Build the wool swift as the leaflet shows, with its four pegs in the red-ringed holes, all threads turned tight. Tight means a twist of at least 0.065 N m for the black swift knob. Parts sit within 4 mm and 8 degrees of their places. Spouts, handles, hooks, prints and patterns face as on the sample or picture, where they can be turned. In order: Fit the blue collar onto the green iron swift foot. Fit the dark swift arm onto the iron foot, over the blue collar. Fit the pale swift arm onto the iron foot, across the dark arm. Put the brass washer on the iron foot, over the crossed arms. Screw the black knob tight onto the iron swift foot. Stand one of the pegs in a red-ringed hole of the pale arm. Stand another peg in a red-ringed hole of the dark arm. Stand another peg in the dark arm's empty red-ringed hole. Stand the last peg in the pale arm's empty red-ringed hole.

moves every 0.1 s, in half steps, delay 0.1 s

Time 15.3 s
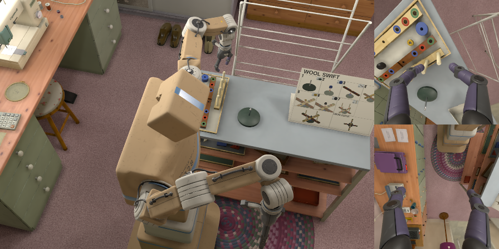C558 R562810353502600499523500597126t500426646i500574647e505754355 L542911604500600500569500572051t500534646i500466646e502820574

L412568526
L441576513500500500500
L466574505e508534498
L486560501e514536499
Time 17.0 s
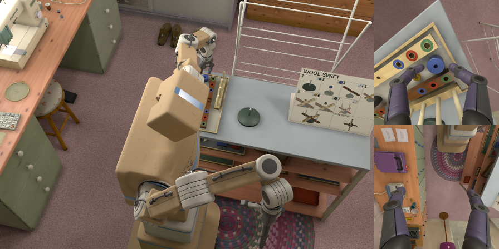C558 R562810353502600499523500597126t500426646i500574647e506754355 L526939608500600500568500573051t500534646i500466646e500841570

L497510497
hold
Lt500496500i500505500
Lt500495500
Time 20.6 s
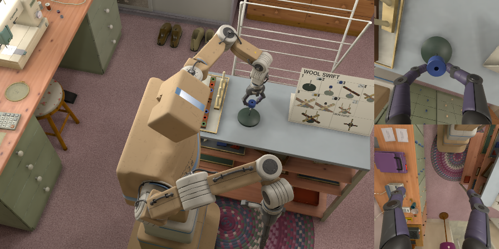C558 R563810353502600499523500597126t500426646i500574647e505753355 L584917544499600500598501521032t500524645i500476646e542822563

hold
hold
hold
hold
hold
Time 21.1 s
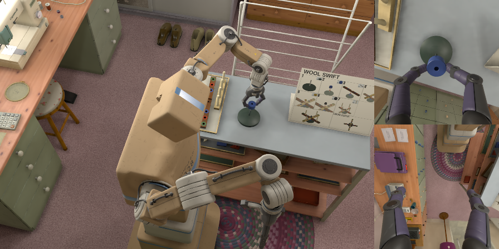C558 R563810353502600499523500597126t500426646i500574647e505754355 L584918544500600500598500521032t500524645i500476646e542822563

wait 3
L498502498
hold
L498502498
hold
hold
L497502497
L497506495
L494508493
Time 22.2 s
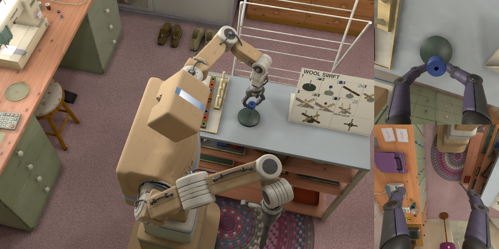C558 R563810353502600499523500597126t500426646i500574647e505754355 L584918543500600500598500521032t500524645i500476646e542822563

L495510495
L497512497
L498512498
L498512500
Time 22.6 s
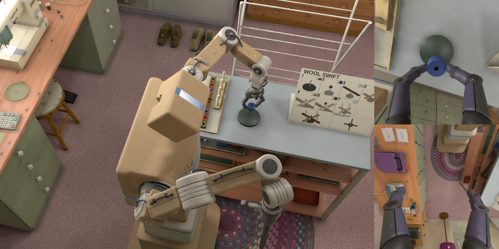C558 R563810353502600499523500597126t500426646i500574647e505754355 L584921543500600500598500521032t500524645i500476646e543823562

L498512500
L498512498
L498512498
L498512498
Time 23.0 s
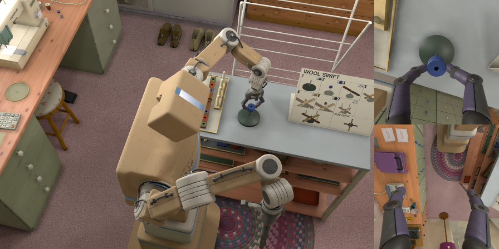C558 R563810353502600499523500597126t500426646i500574647e505754355 L584923543500600500598500521032t500524645i500476646e543824562

L498512498
L498512498
L498512498
L498512498
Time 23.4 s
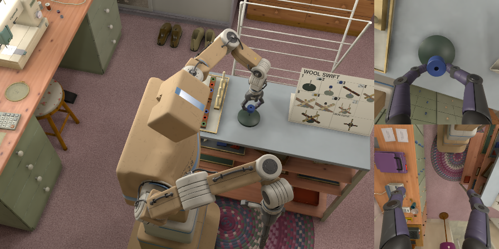C558 R563810353502600499523500597126t500426646i500574647e505754355 L584925543500600500598500521032t500524645i500476646e544825561

L498512498
L498512498
L498512498
L498512498
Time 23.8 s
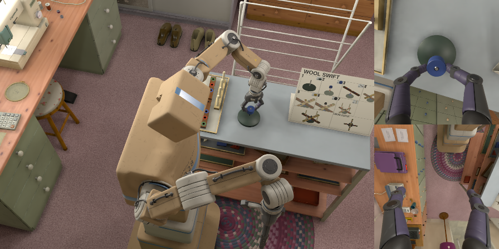C558 R563810353502600499523500597126t500426646i500574647e505754355 L584928543500600500598500521032t500524645i500476646e544826561

L498512498
L498512498
L498512498
L498512498
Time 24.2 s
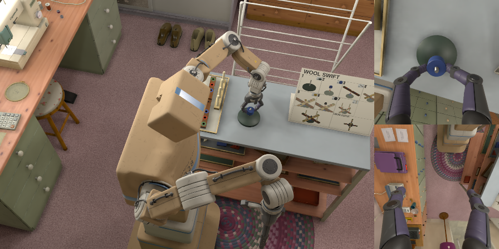C558 R563810353502600499523500597126t500426646i500574647e505754355 L584930543500600500598500521032t500524645i500476646e545827560

L498512498
L498512498
L498512498
L498512498
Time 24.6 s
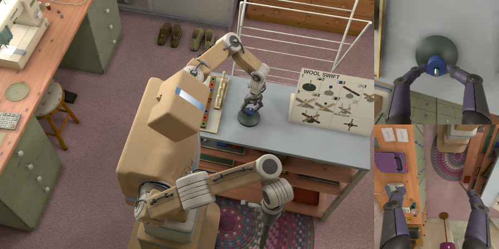C558 R563810353502600499523500597126t500426646i500574647e505754355 L584933543500600500598500521032t500524645i500476646e546828559

L498512498
L498512498
L498512498
L498512498
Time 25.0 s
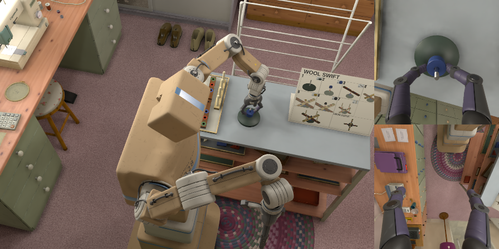C558 R563810353502600499523500597126t500426646i500574647e505754355 L584935543500600500598500521032t500524645i500476646e546829558

L498512498
L498510498
hold
hold
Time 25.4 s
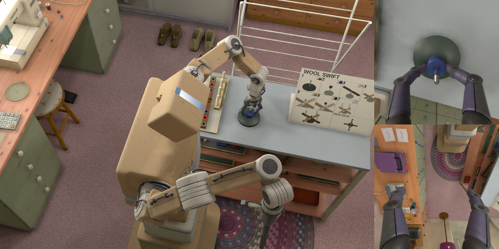C558 R563810353502600499523500597126t500426646i500574647e505754355 L584937543500600500598500521032t500524645i500476646e547830558

Lt500488496i500518494
Lt500495499i500507499
Lt500501500i500499500
Lt500503500i500497500
Lt500505500i500495500
Lt500507500i500493500
hold
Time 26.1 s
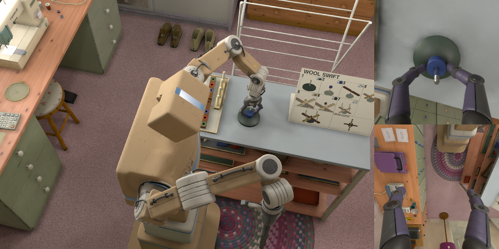C558 R563810353502600499523500597126t500426646i500574647e505754355 L584937543500600500598500521042t500530646i500471646e547830558

hold
L498498500
L498484500
L498466498t500496500i500504500
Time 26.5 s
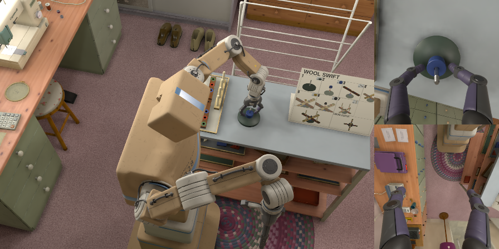C558 R563810353502600499523500597126t500426646i500574647e505754355 L584936543500600500598500521049t500533646i500467646e547830558

L494440499
L486424501500502500500t500499500i500501500
L464424506500506500500t500496499i500506499
L439436512500510502500t500499500i500502500
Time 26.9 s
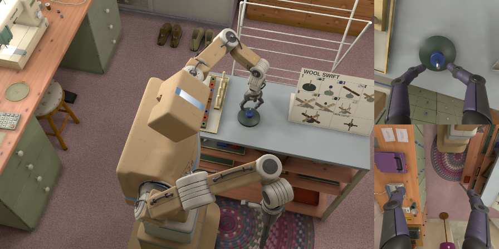C558 R563810353502600499523500597126t500426646i500574647e505753355 L580921543501600500598499520043t500530646i500470646e540823564

L418462516500516502500t500495499i500508498
L404488519500522502500t500500501i500500501
L398508519500524500500i500499501
L396520519498524500500
